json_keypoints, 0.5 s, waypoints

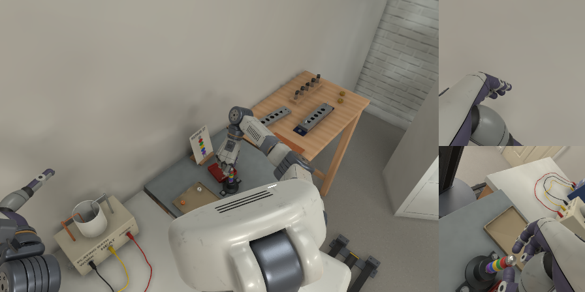R 412 -557 113, 1 0 -100, -8 100 0, 12, tips 18 28 106, 17 66 108, 6 43 74, -10 40 66, -22 39 60. L 557 24 620, 51 -86 -3, -85 -50 -15, 96, tips 15 12 123, 21 -106 124, 4 -106 125, -13 -107 122, -28 -104 102. Base. Camera 22 145 1098, 37 -58 -73, -85 -53 0
{"right": {"points": [411.3, -556.7, 232.6, 413.6, -572.5, 112.5, 410.9, -540.5, 112.6], "thumb": [17.6, 27.5, 106.2], "index": [17.4, 66.1, 107.7], "middle": [6.0, 43.2, 73.8], "ring": [-9.8, 40.2, 66.0], "little": [-21.7, 39.2, 59.6]}, "left": {"points": [496.0, 127.6, 624.0, 507.7, -4.6, 611.1, 606.6, 53.3, 629.0], "thumb": [15.0, 12.0, 123.1], "index": [21.1, -105.7, 124.2], "middle": [4.0, -106.2, 125.3], "ring": [-12.6, -106.9, 121.5], "little": [-28.2, -104.4, 102.2]}, "base": [0.0, 0.0, 0.000]}

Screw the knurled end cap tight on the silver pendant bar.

{"right": {"points": [410.3, -556.4, 232.5, 412.3, -568.5, 112.5, 410.0, -543.8, 112.5], "thumb": [17.6, 32.5, 106.2], "index": [18.4, 61.1, 107.7], "middle": [5.8, 43.4, 73.9], "little": [-21.5, 39.2, 58.9]}, "left": {"points": [494.5, 127.8, 623.9, 506.1, -4.3, 611.0, 605.0, 53.5, 629.1]}, "base": [0.0, -0.4, 0.000]}
